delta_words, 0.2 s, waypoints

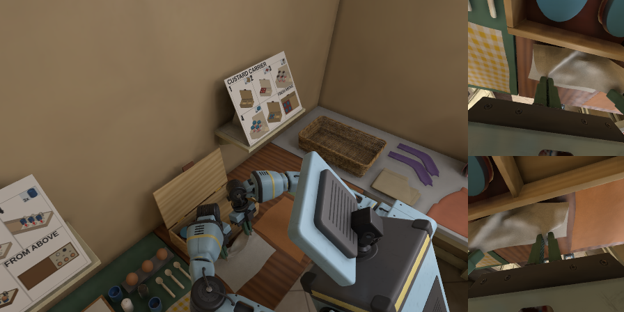R 61 1045 741, 25 94 -23, 67 0 74, 9. L -37 1041 627, 25 94 -22, 66 0 75, 2. Base. Camera 1141, 0 65 76, 100 0 0

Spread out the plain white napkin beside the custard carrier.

R left 2 down 2 away 1 tipaway 0 close 4 L left 2 down 3 away 1 tipaway 0 close 2 B500500500
